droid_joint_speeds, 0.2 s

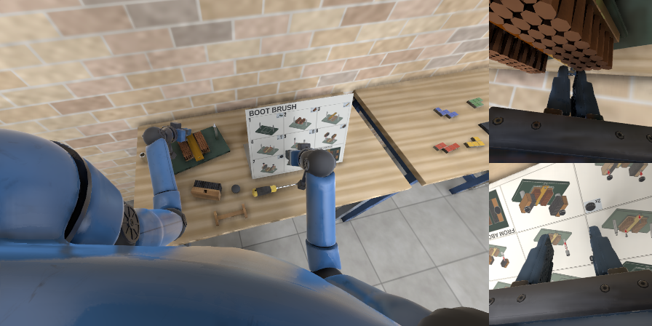R joints -20 5 121 0 -86 0, 541 -47 148, 60 22 -77, -34 94 0, 48. L joints 35 10 93 30 -66 -38, 586 447 55, 73 -4 -68, 2 100 -4, 9. Torso joints 709. Base. Head 17 59. Camera 95 19 769, 49 15 -86, 29 -96 0

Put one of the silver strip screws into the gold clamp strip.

[0.00, 0.00, 0.00, 0.00, 0.00, 0.00, 0.48, 0.00, 0.00, -0.04, 0.01, 0.03, -0.02, 1.00, 0.000, 0.000, 0.000, 0.00, 0.00, 0.00]
